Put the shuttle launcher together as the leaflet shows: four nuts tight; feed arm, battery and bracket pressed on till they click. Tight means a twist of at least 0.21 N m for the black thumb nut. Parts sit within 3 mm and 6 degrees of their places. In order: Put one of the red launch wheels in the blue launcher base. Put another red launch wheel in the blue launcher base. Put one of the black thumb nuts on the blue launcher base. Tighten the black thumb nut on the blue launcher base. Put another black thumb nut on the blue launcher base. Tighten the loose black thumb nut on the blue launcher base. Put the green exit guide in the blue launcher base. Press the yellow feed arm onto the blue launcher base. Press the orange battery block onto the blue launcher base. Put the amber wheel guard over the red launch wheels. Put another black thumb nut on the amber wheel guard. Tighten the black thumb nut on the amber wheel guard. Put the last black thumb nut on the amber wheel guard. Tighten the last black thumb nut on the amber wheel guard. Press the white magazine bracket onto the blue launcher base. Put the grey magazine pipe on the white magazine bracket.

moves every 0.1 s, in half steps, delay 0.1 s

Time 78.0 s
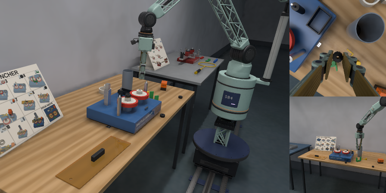C521 R503597606499600501493499600028e590442644

R498452380498488499500
R498468380498488499500
R498486380497488501500
R497506386496488500500
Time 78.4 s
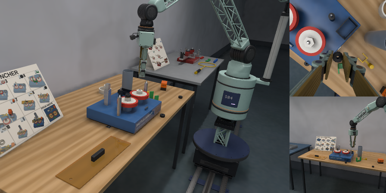C521 R503587581500600502484498599028e593446632

R498522398496490500500
R496532419496492500500
R497534440496494503500
R497528465496496503500
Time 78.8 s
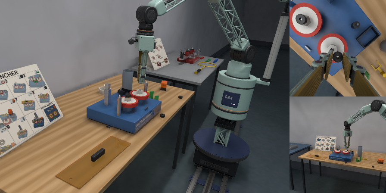C521 R503590560501600502477499597028e590455620

R499520484
R499510497
hold
hold
